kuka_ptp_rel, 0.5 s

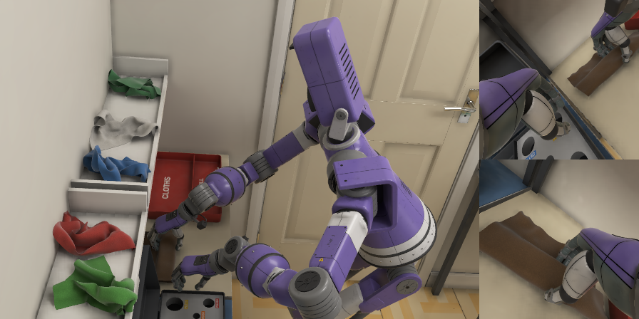R joints 66 12 -54 89 7 -78 51, 562 3 18, 0 0 -100, 100 4 0, 49, tips 16 12 125, 21 76 125, 4 76 125, -13 73 122. L joints 106 68 -107 126 20 -47 76, 479 205 83, 13 -3 -99, -96 23 -14, 27, tips 15 -26 124, 21 -68 125, 4 -68 125, -13 -68 122. Torso joints 376. Base. Camera 472 1266 1305, -7 -80 -59, -100 1 9

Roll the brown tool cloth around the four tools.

R: PTP_REL {A1 0.21, A2 0.13, A3 0.25, A4 0.95, A5 0.29, A6 -1.00, A7 -0.18}
R: GRIP(29.9)
R: SET_thumb({thumb_x -0.4, thumb_y -7.7, thumb_z 1.9})
R: SET_index({index_x 0.5, index_y 3.4, index_z 1.1})
R: SET_middle({middle_x -0.2, middle_y 1.3, middle_z 1.0})
R: SET_ring({ring_x -0.3, ring_y -1.4, ring_z 0.7})
L: GRIP(28.2)
